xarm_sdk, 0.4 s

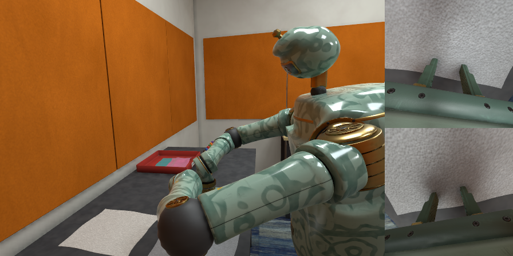R 429 -81 14, 0 -1 -100, 100 -6 0, 45. L 443 107 14, 0 -1 -100, -100 8 0, 45. Base. Camera 244 731 493, 26 -95 -17, -96 -26 -5
right.set_servo_cartesian([428.9, -81.1, 13.5, 179.7, 0.4, 86.6])
right.set_gripper_position(346)
left.set_servo_cartesian([442.8, 107.3, 13.5, -179.8, -0.5, -94.6])
left.set_gripper_position(346)
base.move(0.0, 0.0, 0.0)

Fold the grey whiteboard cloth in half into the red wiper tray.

right.set_servo_cartesian([428.9, -81.0, 10.9, 179.8, 0.4, 86.6])
right.set_gripper_position(281)
left.set_servo_cartesian([443.2, 107.4, 11.2, -179.8, -0.5, -94.6])
left.set_gripper_position(290)
